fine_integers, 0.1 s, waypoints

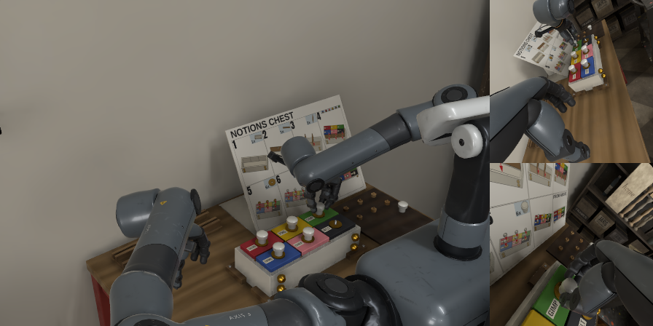R 571 -185 119, 0 -1 -100, 15 -99 1, 21, tips 17 27 123, 25 66 124, 6 65 125, -14 43 57. L 438 260 209, 1 0 -100, -52 85 0, 66, tips 17 -6 124, 27 -88 125, 6 -88 125, -13 -40 67. Base. Camera -333 623 936, 73 -47 -50, -54 -84 0
57089,-18541,11877,31268,2438,-13,2110,1662,2750,12320,2520,6554,12446,560,6466,12482,-1355,4285,5677,43804,26032,20949,-8503,30176,-28,6553,1664,-565,12377,2729,-8776,12504,560,-8760,12453,-1311,-4029,6652,0,0,0

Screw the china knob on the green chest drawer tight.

57147,-18572,11888,31133,3761,-8,2070,1617,2697,12321,2521,6612,12492,560,6468,12481,-1345,4289,5669,43789,25974,20942,-8504,30180,-27,6579,1682,-574,12376,2779,-8845,12500,560,-8759,12455,-1317,-4028,6663,-5,0,-8
